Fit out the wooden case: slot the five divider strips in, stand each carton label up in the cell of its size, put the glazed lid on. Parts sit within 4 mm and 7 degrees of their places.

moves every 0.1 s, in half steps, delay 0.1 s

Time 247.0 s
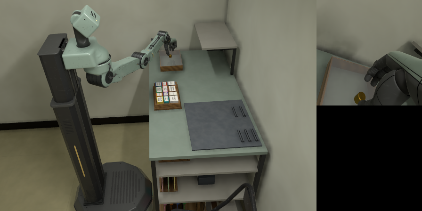C538 R511767780507599515542483589046t520524649i531588650m508588650r486549580e460721666

hold
R499502497
hold
hold
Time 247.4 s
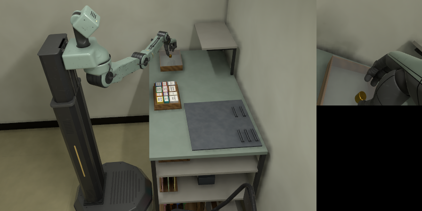C538 R511767780507599516542483589046t520524649i531588650m508588650r486549580e460721666

R500508500t500503500i500499501m500497500
R501514498t500506500i500496501m500494500
R501516498i500495500
R500516500t500505500i500493500m500494500
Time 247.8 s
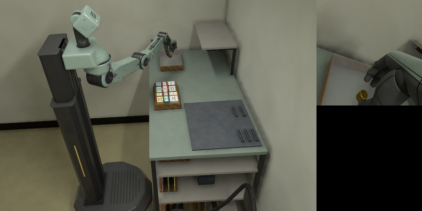C538 R511769780507599515542483589037t520529649i531585651m508584650r486549580e460722666

R498516499t500505500i500493500m500494500
R498516499t499505500i500494500m500494500
R501518498t499505500i500493500m500494500
R501518498t500505500i500493500m500494500
